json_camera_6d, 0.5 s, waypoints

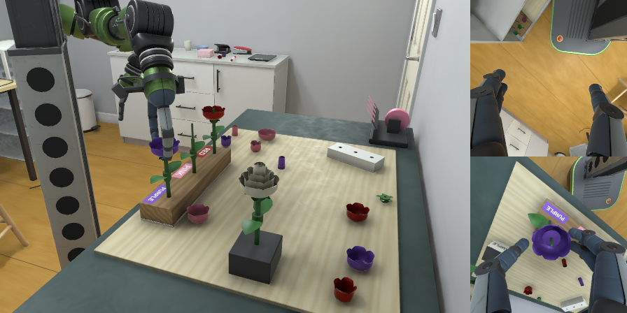R -141 -24 745, 0 91 42, -33 -40 86, 62, tips 0 -40 146, 12 39 146, -12 39 147. L -354 -166 1404, 14 88 46, -94 27 -23, 126, tips 0 75 145, 12 -74 147, -12 -74 147. Base. Camera 1308, 0 -91 -42
{"right": {"position": [-0.141, -0.024, 0.745], "rotation": [-0.945, 0.134, -0.299, -0.328, -0.398, 0.857], "gripper": 0.062, "thumb": [0.000, -0.040, 0.146], "index": [0.012, 0.039, 0.146], "middle": [-0.012, 0.039, 0.147]}, "left": {"position": [-0.354, -0.166, 1.404], "rotation": [0.326, 0.401, -0.856, -0.935, 0.269, -0.230], "gripper": 0.126, "thumb": [0.000, 0.075, 0.145], "index": [0.012, -0.074, 0.147], "middle": [-0.012, -0.074, 0.147]}, "base": [0.000, 0.000, 0.000]}

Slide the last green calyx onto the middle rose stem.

{"right": {"position": [-0.054, -0.072, 0.735], "rotation": [-0.882, 0.193, -0.431, -0.472, -0.370, 0.800], "gripper": 0.035, "thumb": [0.000, -0.026, 0.145], "index": [0.012, 0.026, 0.146], "middle": [-0.012, 0.026, 0.146]}, "left": {"position": [-0.354, -0.166, 1.404], "rotation": [0.326, 0.401, -0.856, -0.935, 0.268, -0.230], "gripper": 0.126, "thumb": [0.000, 0.075, 0.145], "index": [0.012, -0.074, 0.147], "middle": [-0.012, -0.074, 0.147]}, "base": [0.000, 0.000, 0.000]}
